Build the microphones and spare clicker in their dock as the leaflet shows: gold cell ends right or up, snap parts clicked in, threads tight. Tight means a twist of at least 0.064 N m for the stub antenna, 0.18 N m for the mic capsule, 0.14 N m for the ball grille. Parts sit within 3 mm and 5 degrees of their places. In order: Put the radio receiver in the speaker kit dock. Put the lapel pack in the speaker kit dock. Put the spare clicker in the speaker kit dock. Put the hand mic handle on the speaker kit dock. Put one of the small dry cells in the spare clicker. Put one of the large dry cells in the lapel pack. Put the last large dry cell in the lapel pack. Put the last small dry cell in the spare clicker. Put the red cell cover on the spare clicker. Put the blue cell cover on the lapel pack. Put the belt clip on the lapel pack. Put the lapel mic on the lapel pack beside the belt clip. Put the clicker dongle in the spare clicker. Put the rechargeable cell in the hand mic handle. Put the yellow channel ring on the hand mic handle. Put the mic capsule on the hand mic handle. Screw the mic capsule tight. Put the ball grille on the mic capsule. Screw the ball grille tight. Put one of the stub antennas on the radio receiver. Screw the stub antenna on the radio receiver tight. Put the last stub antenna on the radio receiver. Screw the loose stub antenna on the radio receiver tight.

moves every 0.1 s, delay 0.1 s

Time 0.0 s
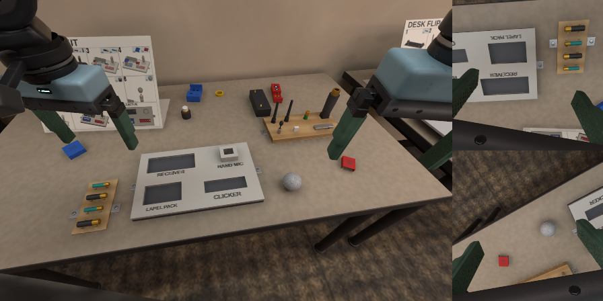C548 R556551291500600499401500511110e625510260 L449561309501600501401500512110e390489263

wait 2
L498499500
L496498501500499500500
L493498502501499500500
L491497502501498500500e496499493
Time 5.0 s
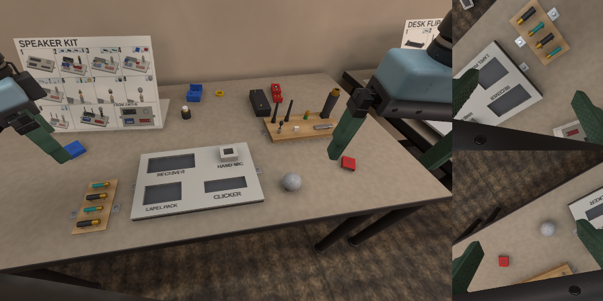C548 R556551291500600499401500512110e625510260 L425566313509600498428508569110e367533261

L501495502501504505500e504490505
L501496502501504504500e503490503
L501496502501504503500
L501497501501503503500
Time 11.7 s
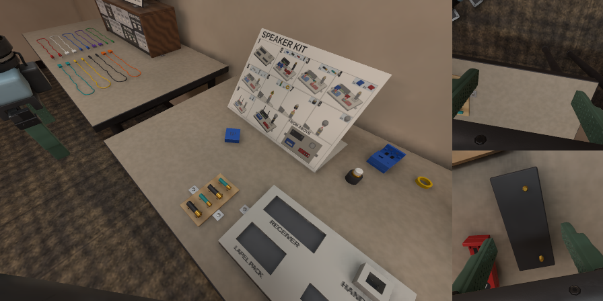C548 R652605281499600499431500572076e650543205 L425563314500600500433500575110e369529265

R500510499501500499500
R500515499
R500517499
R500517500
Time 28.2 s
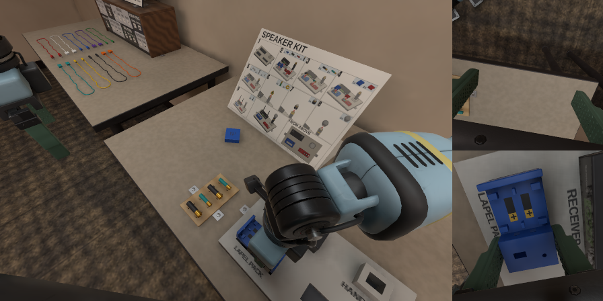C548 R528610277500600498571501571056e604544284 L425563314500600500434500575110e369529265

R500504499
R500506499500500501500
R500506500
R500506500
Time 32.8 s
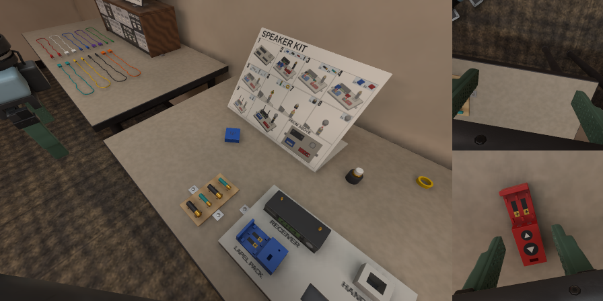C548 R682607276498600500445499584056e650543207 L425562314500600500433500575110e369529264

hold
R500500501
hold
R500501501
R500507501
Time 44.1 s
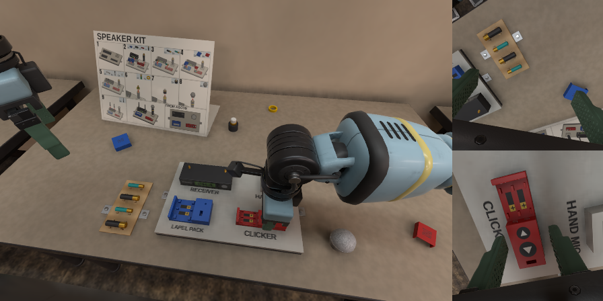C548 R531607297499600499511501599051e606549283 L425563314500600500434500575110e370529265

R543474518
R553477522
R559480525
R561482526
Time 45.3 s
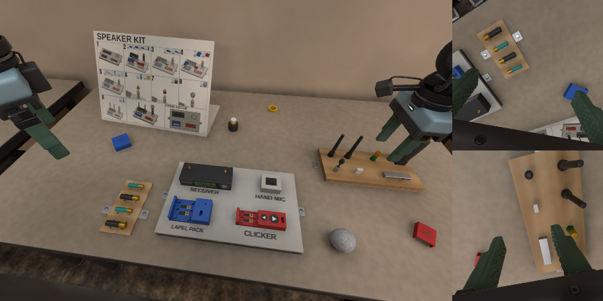C548 R605584330498600499511501599054e633538260 L425563314500600500433500575110e369529265

R561491526
R555493524
R546495521
R533497516
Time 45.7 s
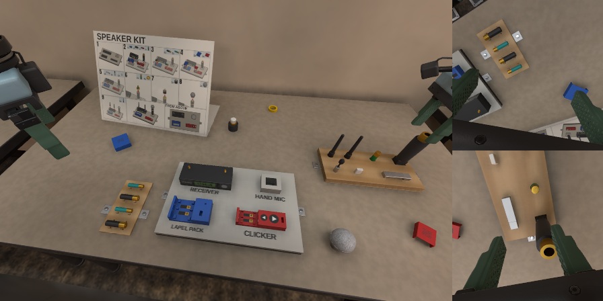C548 R629581341498600500511501599054e629537265 L425563314500600500433500575110e369529265

R520500510
R509501505
R503500502
hold
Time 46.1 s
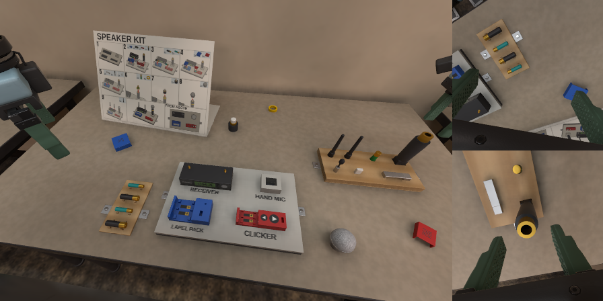C548 R635581344498600500511500599054e626536268 L425563314500600500434500575110e369529265

hold
hold
hold
R500505500
R500511499
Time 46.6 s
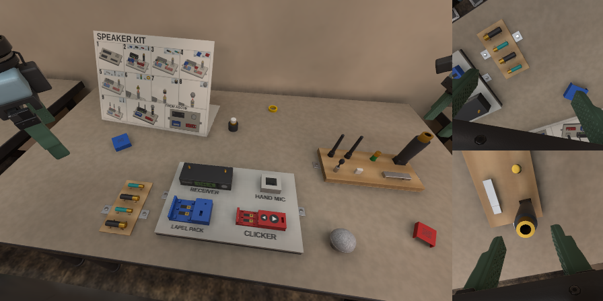C548 R635581344499600500511500599054e626536268 L425563314500600500434500575110e370529265

R500516498
R500517499
R500518500
R500518500
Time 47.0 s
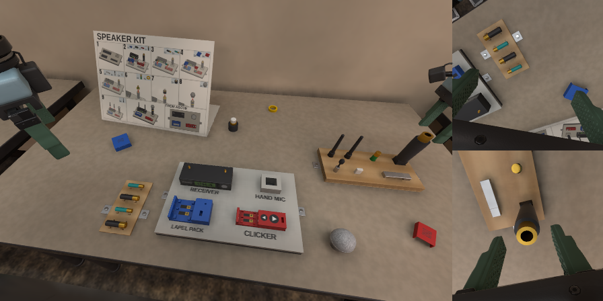C548 R635588343499600500511500599054e627540267 L425563314500600500434500575110e369529265

R500518500
R500518500
R500518499
R500517500
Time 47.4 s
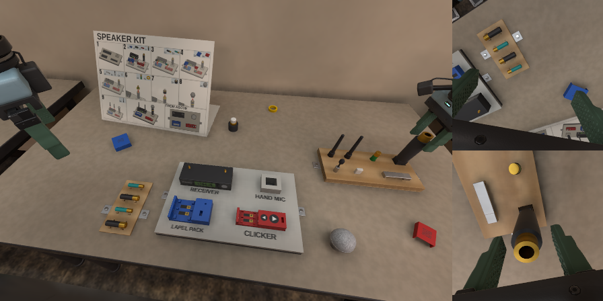C548 R635596343499600500511500599054e627543267 L425563314500600500433500575110e369529265

R500513500
R500509500
R500505500
hold
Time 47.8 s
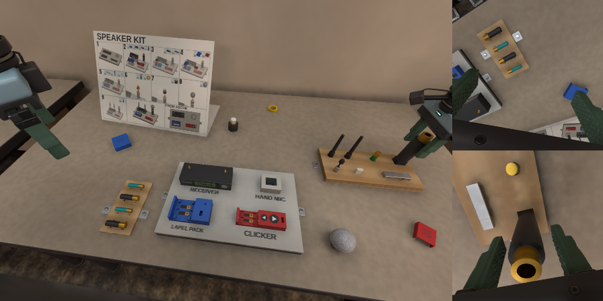C548 R635601343499600500511500599054e627545267 L425563314500600500433500575110e370529265

hold
R500500500501500500460
R500500500501500500460
R500500500500500500460
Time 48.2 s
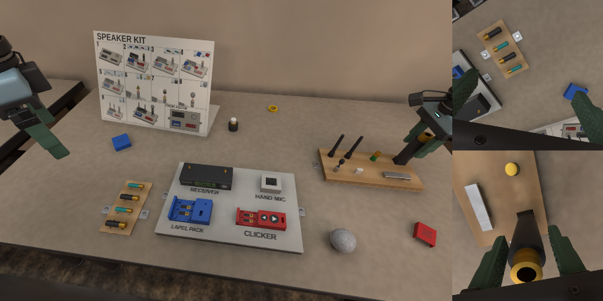C548 R635601343499600501511499599034e628545266 L425563314500600500434500575110e370529265

R500500500500500500466
hold
hold
R500495500
R500490500
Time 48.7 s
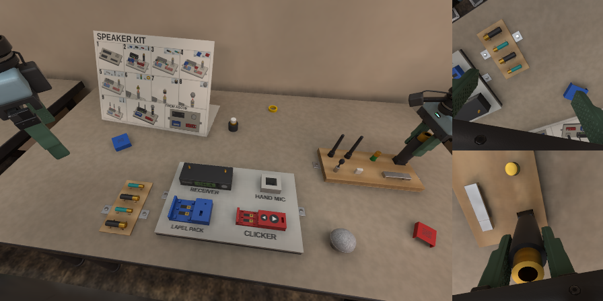C548 R635601343499600501511499599034e628545266 L425563314500600500434500575110e369529265

R498481500
R494474499e501485500
R484468497
R473467494
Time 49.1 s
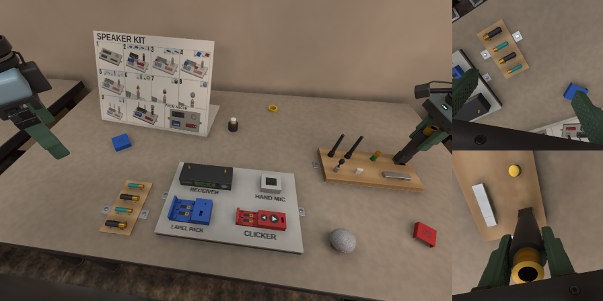C548 R633592343499600501511499599034e629540265 L425563314500600500433500575110e369529264

R459469491
R447471489
R441476488
R437483487
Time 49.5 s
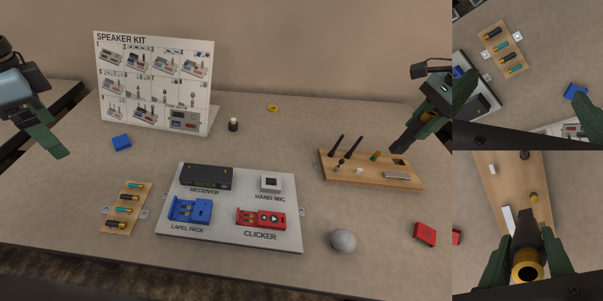C548 R614579338499600501511499599034e630535264 L425563314500600500434500575110e369529265

R436491487
R434498487e489496512
R434505487e486499515
R434509487e483500517
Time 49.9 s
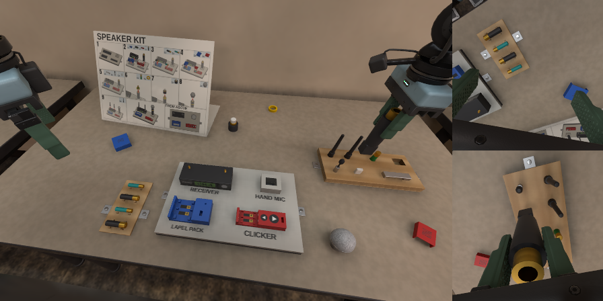C548 R586576332499600501511499599034e626534268 L425563314500600500433500575110e369529265

R433511486
R434511486
R435513486
R437512487
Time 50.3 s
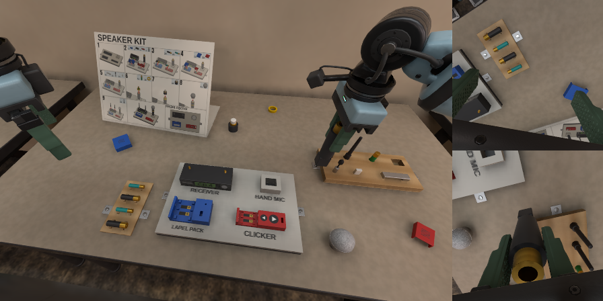C548 R558582325499600500511500599034e615537278 L425564314500600500434500575110e369529265

R446512489
R458513491
R474512495e483502510
R486508498
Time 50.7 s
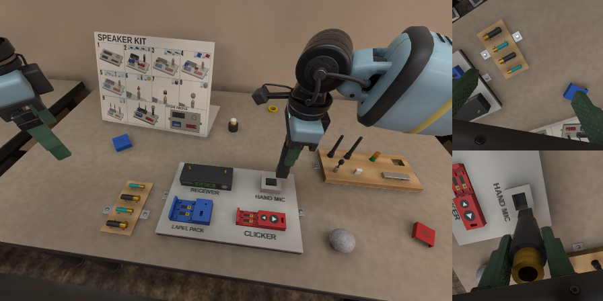C548 R537588320499600500511500599034e604538284 L425564314500600500434500575110e370529265

R495503499
hold
hold
R500500500
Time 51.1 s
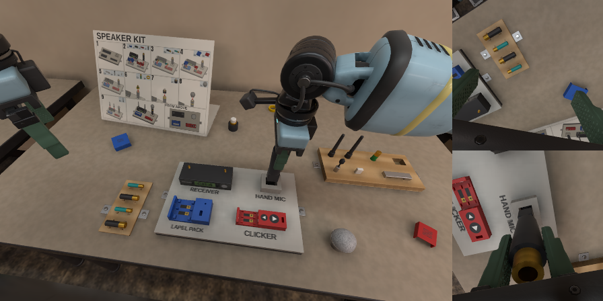C548 R534588320499600500511500599034e603537285 L425562314500600500433500575110e369529264

hold
R500502500
R500505500
R501506500
R501506500
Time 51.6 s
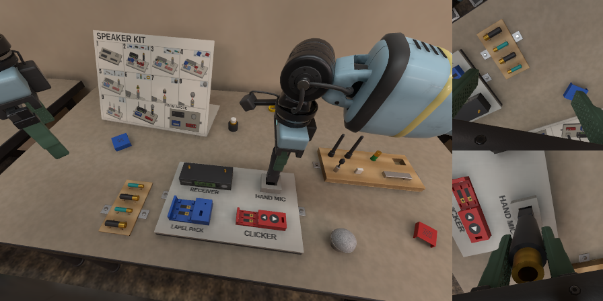C548 R534590320499600500511500599034e603538285 L425563314500600500434500575110e370529264

R500505500
R500504500
R500504500
R500504499
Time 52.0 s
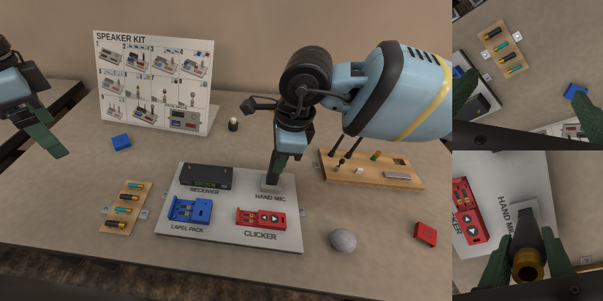C548 R534592320499600500511500599034e603540285 L425563314500600500434500575110e370529264

R500503500501500500500
hold
R500499500
R500499500
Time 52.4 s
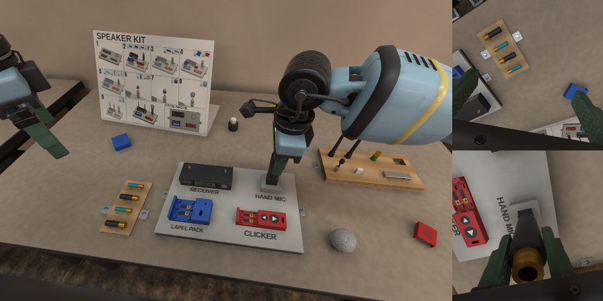C548 R534593320499600501511500599034e603540285 L425563314500600500433500575110e370529264

R500500500
R500504500
R500509500
R500512500
R500512500
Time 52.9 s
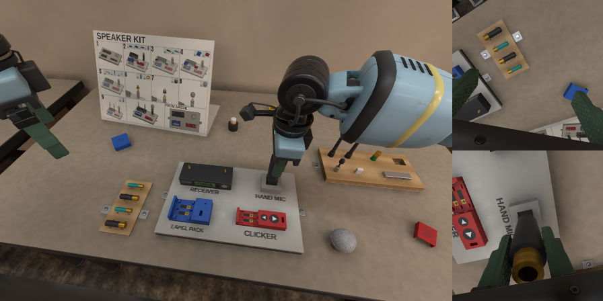C548 R534596320499600501511500599034e603542285 L425563314500600500433500575110e370529264

R500510500
R500508500
R500507500
R500510500
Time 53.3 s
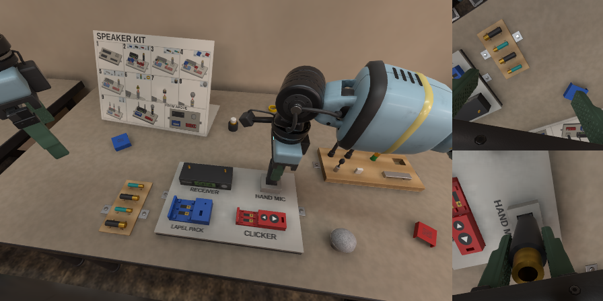C548 R534599320499600501511499599034e603543285 L425562314500600500433500575110e370529265

hold
R500510500
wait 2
R500505500
R500502500500500500514
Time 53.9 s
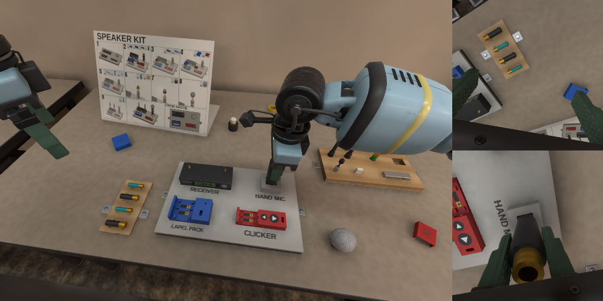C548 R534599320499600501511499599034e603543285 L425563314500600500434500575110e370529265

R500501500
hold
hold
hold
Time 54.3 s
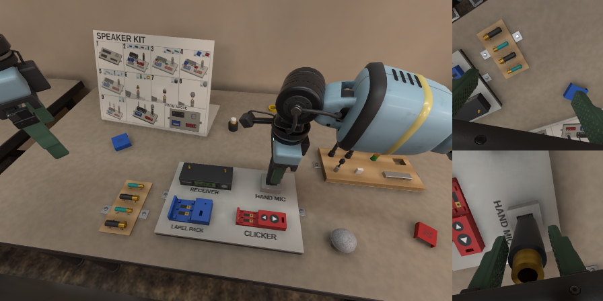C548 R534599320499600501511499599048e603543285 L425562314500600500433500575110e370529265

hold
R500494500 L503508501500504500460
R500487500 L507518503500510500460
R500477500 L512533505500518500460
R501468500 L517546507500525500460
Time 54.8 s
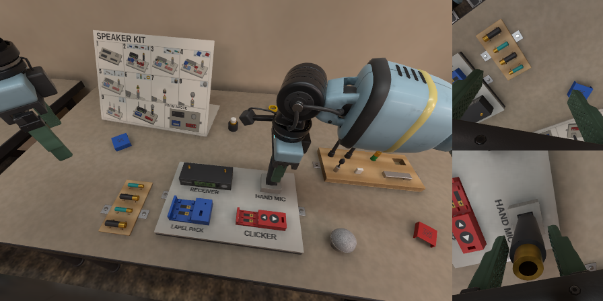C548 R535596320499600501511500599048e603541285 L427568315500600500442500581086e370531266

R507462497 L521557508500530500460e508511515
R517461493 L523563508501533499466e510512517
R531466487 L522560508501532499500
R543473482 L519552507501528500500
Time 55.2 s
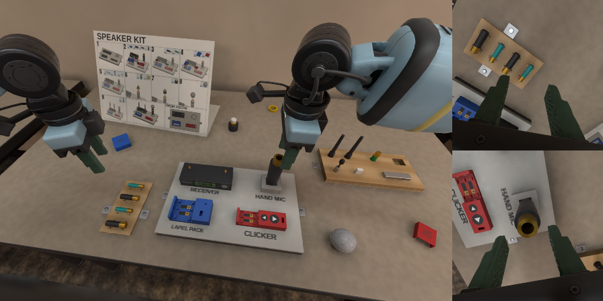C548 R540580318499600501511499599048e610533281 L436593319500600500483500599030e375537274

R553479477499499500500e544491466 L514538506501521500500
R559485474e545494460 L509524503500513500500
R561489473 L504510502500506499500
R562492472 L501503501
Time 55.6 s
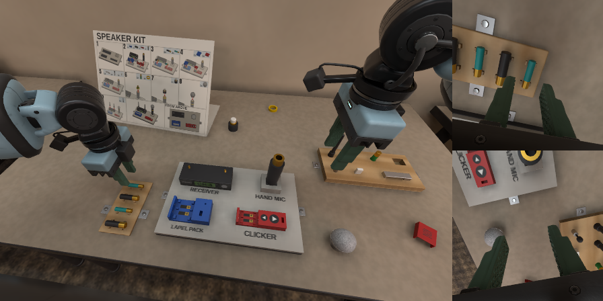C548 R563571308499600501510499599048e629531264 L442608321500600500511500599030e378541278

R563495472499500499500 L500500500501500500500
R562499473
R557502475e525506448
R548504479e518504455
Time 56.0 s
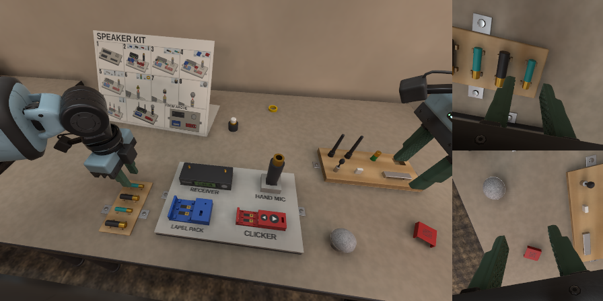C548 R590570296499600500510500599048e644534241 L442608321500600501512499599030e378540278

R534503485
R521502491
R510501496
hold
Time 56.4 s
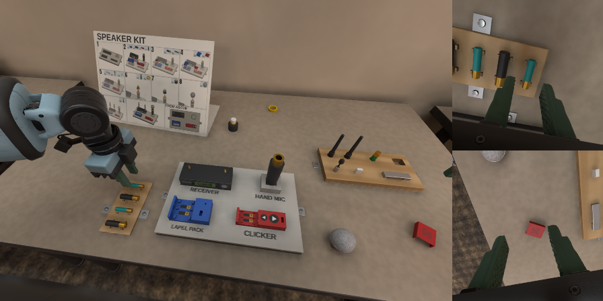C548 R603571291499600500510500599048e647536231 L442608321500600501512499599030e378541278

hold
R500500500
L500501500
L500506501
L501513501
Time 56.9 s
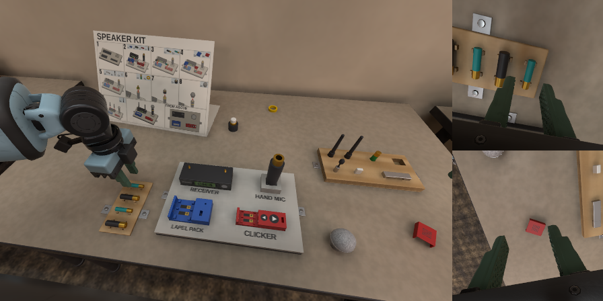C548 R603571291499600500510500599048e647536231 L442608321500600501511499599030e378541279

L501518501
L500520500
L500516500
L500511500
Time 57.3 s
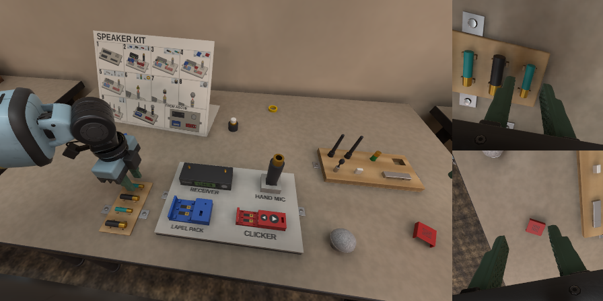C548 R603571291499600500510500599048e647536231 L442616321500600500512500599030e379544280

L500505500
L500502500
hold
L500500500500500500470
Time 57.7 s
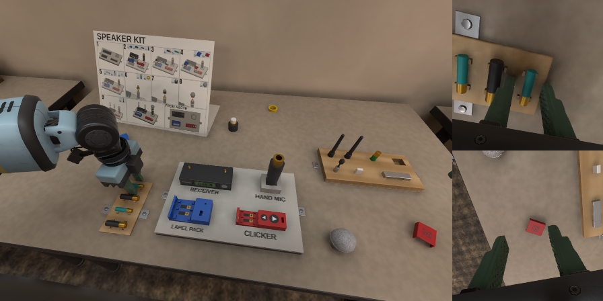C548 R603571291499600500510500599048e647536231 L442618321500600501511499599030e379545280

hold
hold
hold
hold
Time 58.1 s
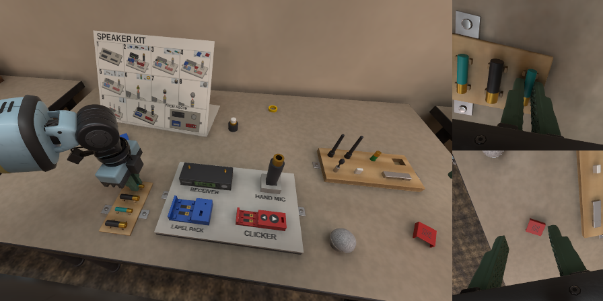C548 R603571291499600500510500599048e647536231 L442618321500600500512500599009e379545280

hold
L500496500
L500490500
L503482499
L509477498
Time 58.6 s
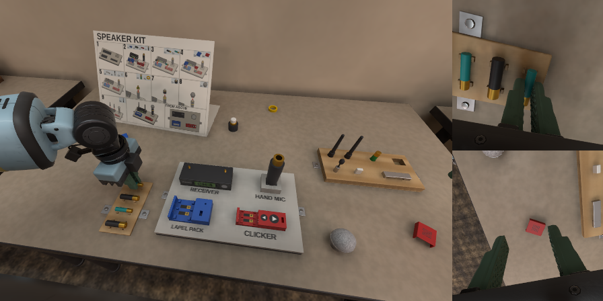C548 R603571291499600500510500599048e647536231 L442614321500600501511499599009e379543279

L521474494e508488509
L533474490e517487517
L547477486e527488525
L558482483e538490531
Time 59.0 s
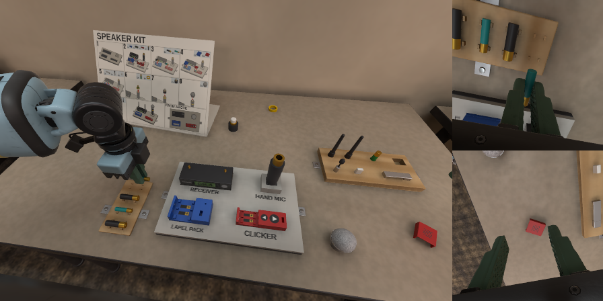C548 R603570291499600500510500599048e647536231 L456603317500600501511499599009e386538286

L563486482e546492533
L565490481e553493532
L565493481e555495528
L566496481e561498525
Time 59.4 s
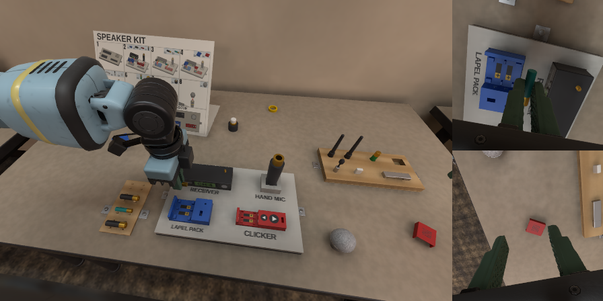C548 R603571291499600500510500599048e647536231 L484598310500600501511499599009e408535300

L565500481e563501520
L562503481e561503514
L555507484500501499500e554504508
L543515487e544508504
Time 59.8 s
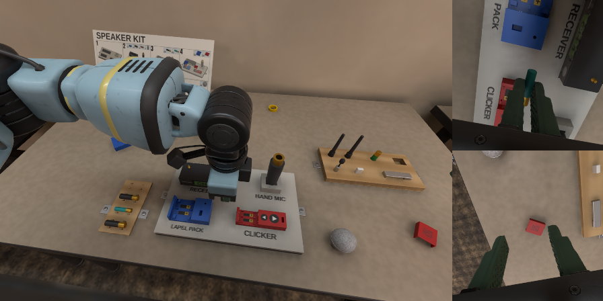C548 R603571291499600500510500599048e647536231 L511599302500600500512500599009e434536307

R500501500 L528517492
L515516496
L505511499
L501509500
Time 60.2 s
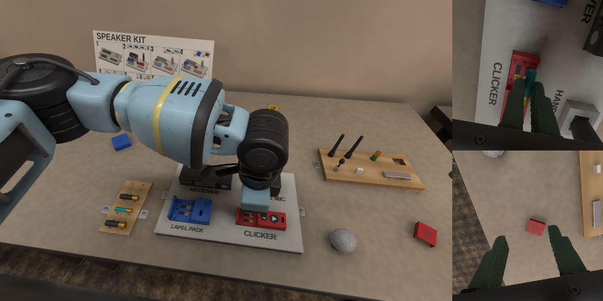C548 R603571291499600500510500599048e647536231 L519605299500600500512500599009e443539308

L500506500
L500504500
hold
L499501500
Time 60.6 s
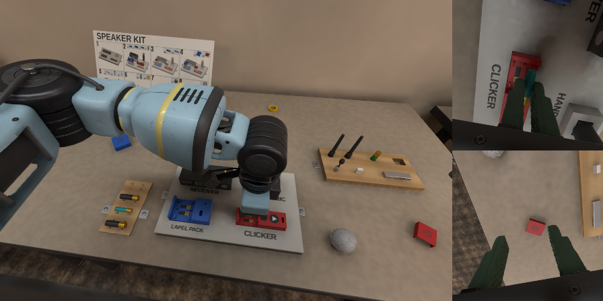C548 R603571291499600500510500599048e647536231 L519607299500600500512500599009e443541308

hold
hold
L501502500499500495500
L502504499499500491500
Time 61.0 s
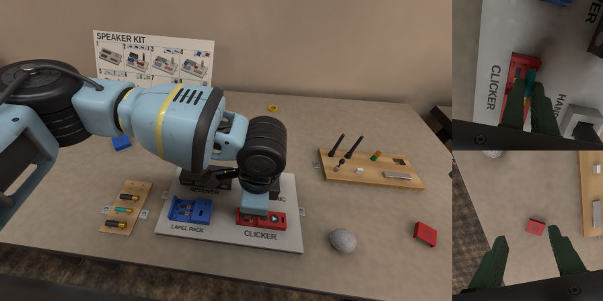C548 R603571291499600500510500599048e647536231 L519608299503600500512500599009e441541308

L500505499499500493500
L500505500
L499504501
L498503500
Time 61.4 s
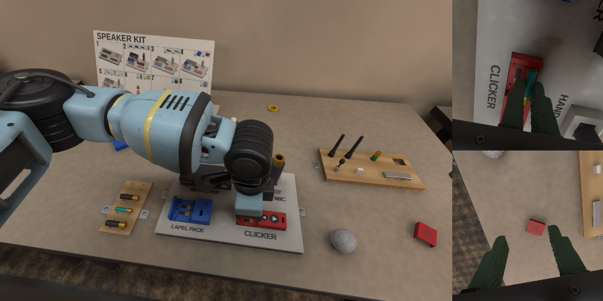C548 R603571291499600500510500599048e647536231 L519610299509600499512500599009e438544308

L498502500501500503500
L499503500501500506500
L500504500501500507500
L500505500501500505500
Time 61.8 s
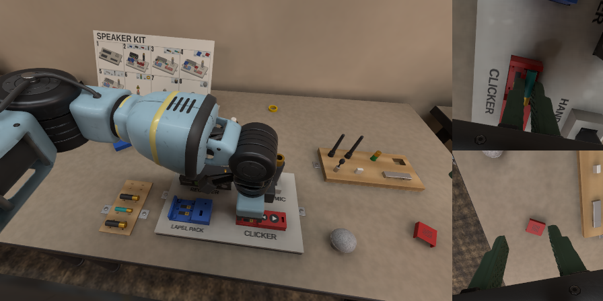C548 R603571291499600500510500599048e647536231 L519611299502600500512500599009e441543308

L500506500
L501506500
L500507500
L500508500
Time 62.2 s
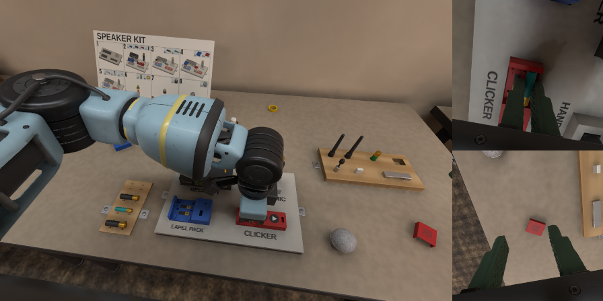C548 R603571291499600500510500599048e647536231 L519613300501600501512499599009e443544308

L500507500
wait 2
L500503500
L500501500499500500514
hold
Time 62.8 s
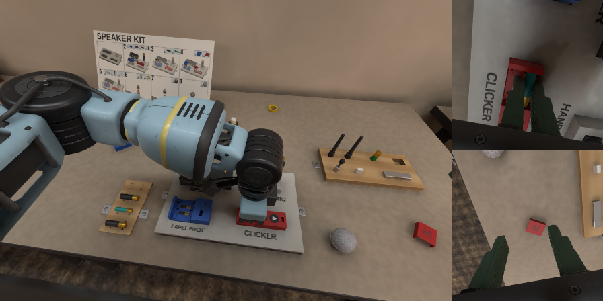C548 R603571291499600500510500599048e647536231 L519613299500600500512500599013e443545308

hold
hold
hold
hold
L500494500
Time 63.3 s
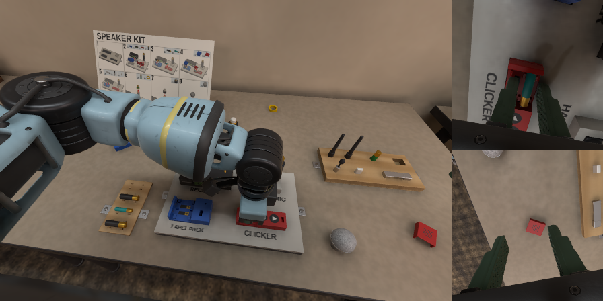C548 R603571291499600500510500599048e647536231 L519614299501600500512500599023e443545308

L500487500e499489500
L497479500
L492473499501500500511
L479473498
